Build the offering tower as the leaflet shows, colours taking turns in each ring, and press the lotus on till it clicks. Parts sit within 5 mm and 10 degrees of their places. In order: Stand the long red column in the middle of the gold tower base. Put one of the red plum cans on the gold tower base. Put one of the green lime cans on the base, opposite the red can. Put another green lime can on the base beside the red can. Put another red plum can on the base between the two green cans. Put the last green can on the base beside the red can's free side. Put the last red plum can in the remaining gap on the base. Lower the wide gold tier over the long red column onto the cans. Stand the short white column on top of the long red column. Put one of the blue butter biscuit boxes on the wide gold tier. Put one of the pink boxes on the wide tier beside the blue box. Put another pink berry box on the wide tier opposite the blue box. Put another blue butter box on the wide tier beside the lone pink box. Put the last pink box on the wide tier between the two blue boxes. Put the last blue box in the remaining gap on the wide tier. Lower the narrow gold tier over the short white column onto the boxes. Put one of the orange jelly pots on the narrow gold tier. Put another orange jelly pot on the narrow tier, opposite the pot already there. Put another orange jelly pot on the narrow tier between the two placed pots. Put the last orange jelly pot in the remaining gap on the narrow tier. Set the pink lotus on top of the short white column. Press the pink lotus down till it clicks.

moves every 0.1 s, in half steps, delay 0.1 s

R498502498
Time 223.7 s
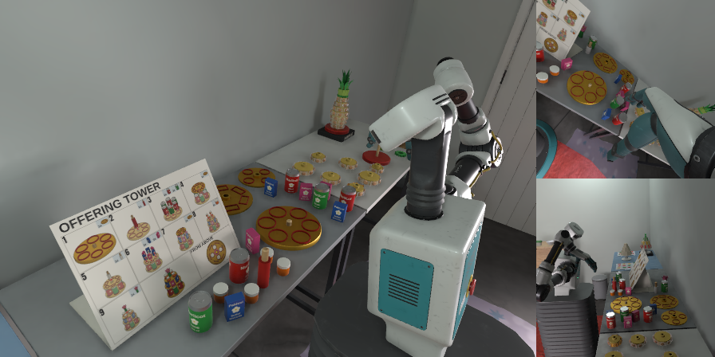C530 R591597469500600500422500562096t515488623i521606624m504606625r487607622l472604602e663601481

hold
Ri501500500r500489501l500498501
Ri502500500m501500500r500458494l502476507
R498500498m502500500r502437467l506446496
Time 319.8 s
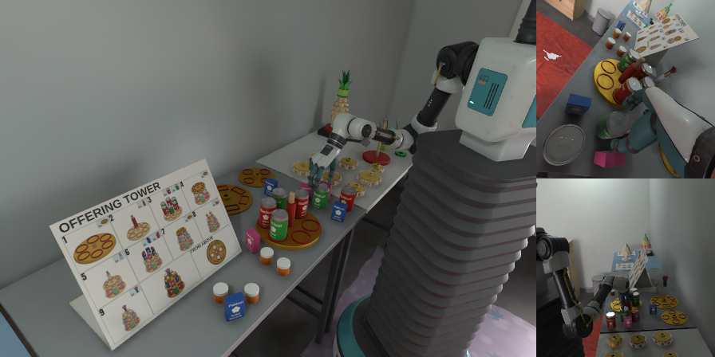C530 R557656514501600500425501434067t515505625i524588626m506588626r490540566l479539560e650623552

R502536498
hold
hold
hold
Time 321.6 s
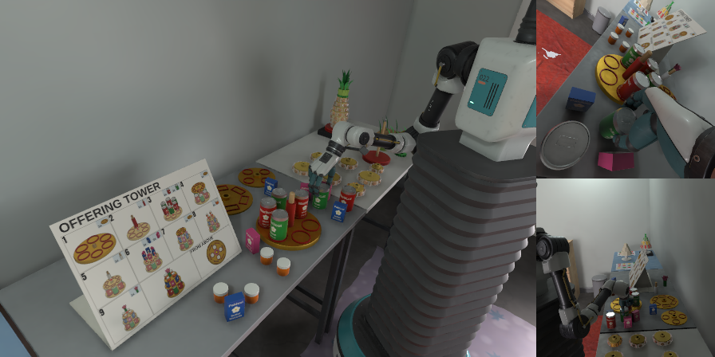C530 R557661514500600500425500434046t515515624i524577625m506575625r490540564l479539557e651623551

R499452490498496500500r500500497l501500497
R496424482498492500500r500500497
R491402467500484500500r500500497l500500498
R487398451500476500500
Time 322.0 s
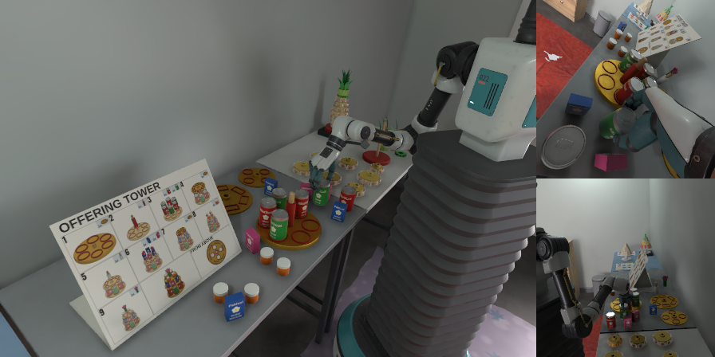C530 R556651512500600499427499431045t515515624i524576625m507575625r491540560l480539554e646623552

R482406436500468500500i499489498r499501498l500501498
R479422426500462500500
R477440422500458500500
R475454421500458500500r500501499l500501499
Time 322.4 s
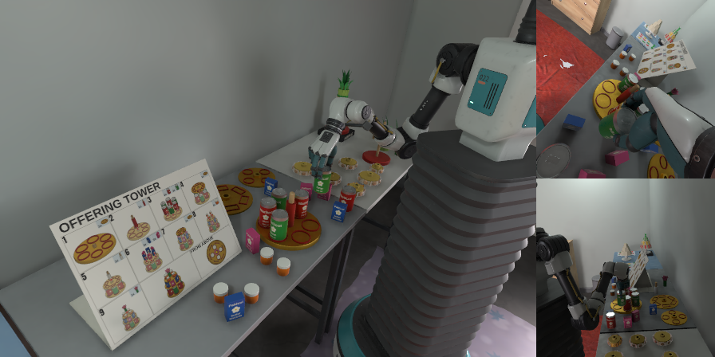C530 R553634501501600499443499418045t515515624i524576625m507575625r490541558l479540552e630624537

R477472422500460500500
R477490424500460500500
R481522430500464500500t502522496r500501499l500501499
R484552440500468500500
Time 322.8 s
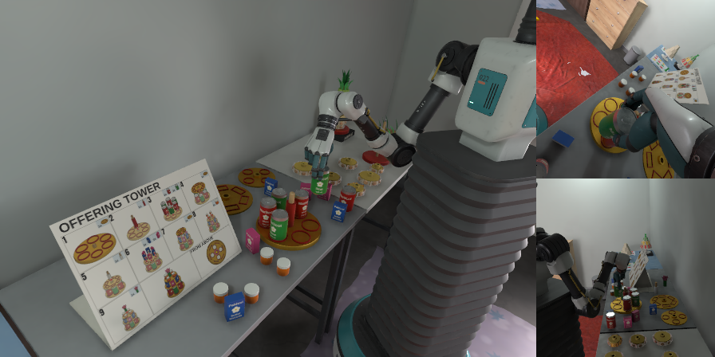C530 R548630487501600499467500406045t515515624i524576625m507575625r490541557l478541551e620622519

R488582455500476500500
R493598469500486500500
R498594484500492500500
R501572492
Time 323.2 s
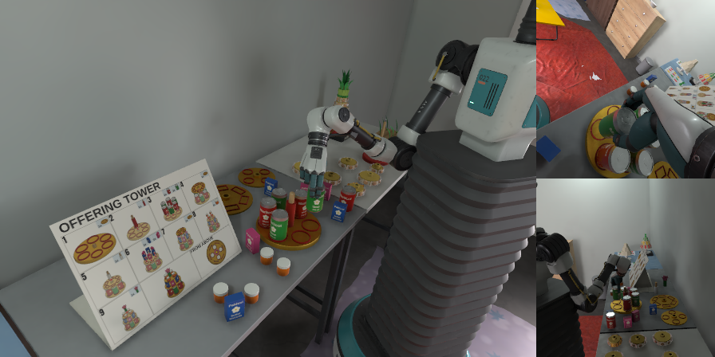C530 R545645479502600500480500402045t516515624i524576625m507575625r490542556l478542551e621622514

R502542498
R502520498
hold
hold
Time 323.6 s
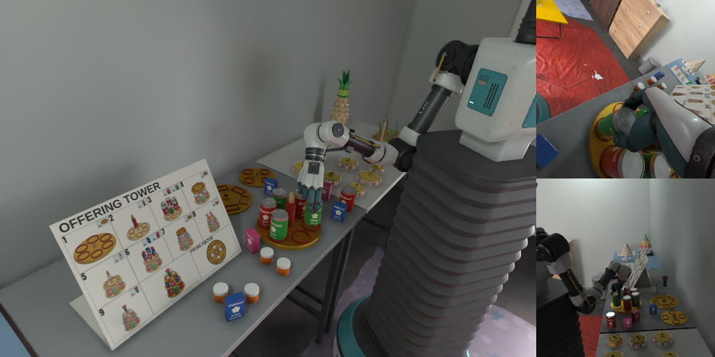C530 R545653479502600499481500402045t516515624i524576625m507575625r490542556l478542551e622622514

R502498498500500502500
hold
R504504498500500504500
R502508498502500504500
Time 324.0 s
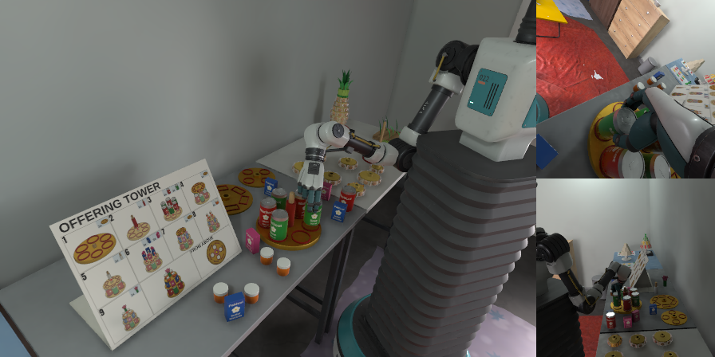C530 R545653478501600499481499402045t516515624i524576625m507575625r490542556l478542551e623622514

R502512498
R502512498500500502500
R502514498
R504514498
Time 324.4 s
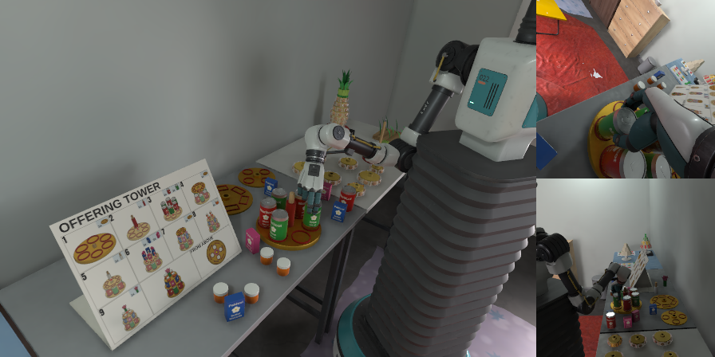C530 R545655478499600499481499402045t516515624i524576625m507575625r490542556l478542551e624623514

R502512498
R502512498
R502508498
hold
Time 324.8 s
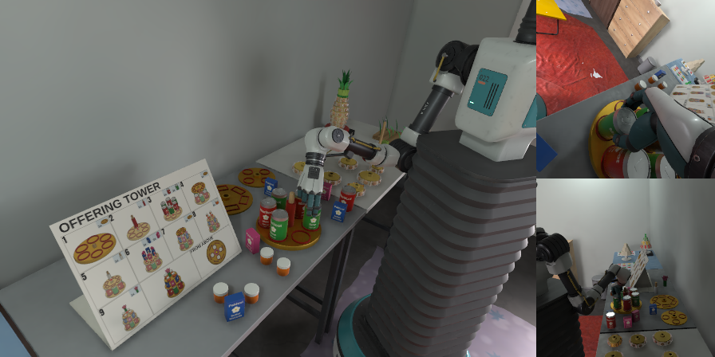C530 R545657478499600499481499402045t516515624i524576625m507574625r490542556l478542551e624623514

hold
Rt501511499i499495500m500494499
Rt500499500i500499500m500499500
Rt500498500i500502500m500502500
Rt500496500i500504500m500504500
Rt500491500i500511500m500513500r500499502l500499501
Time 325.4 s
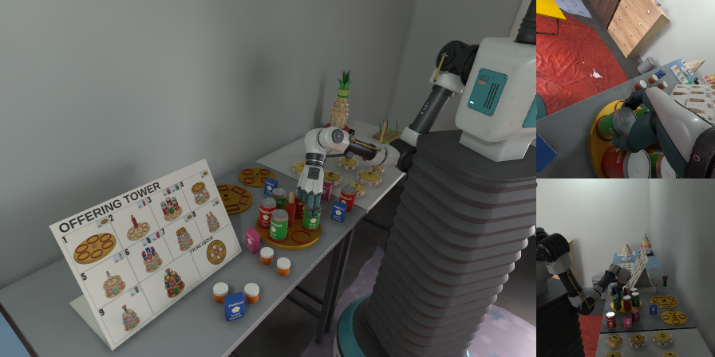C530 R545657478499600499481499402051t516512624i524578625m507577626r490542556l478542551e624623514

Ri500510500r500497503l501497503
Rt499496500r500499506l501498505
Rt499500500m500502500r500500504
R504494498r500499503l500500502
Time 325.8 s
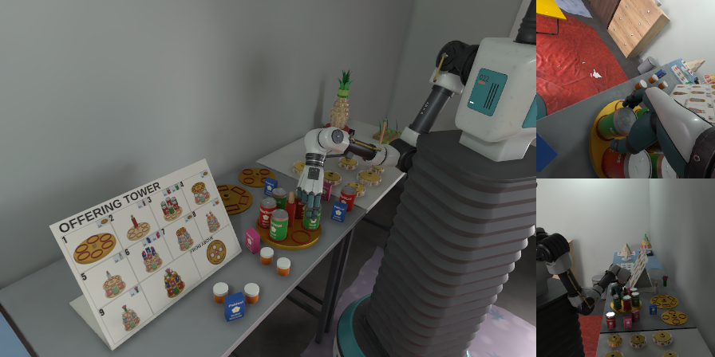C530 R545657478499600499481499402068t515505624i524588626m507588626r490540562l479539555e624623514

R504478498500498500500t500501500r500500502l500500503
R512460505500494500500r500500502
R522444518500490500500r500500502
R543446536500482500500r500500502l500500502
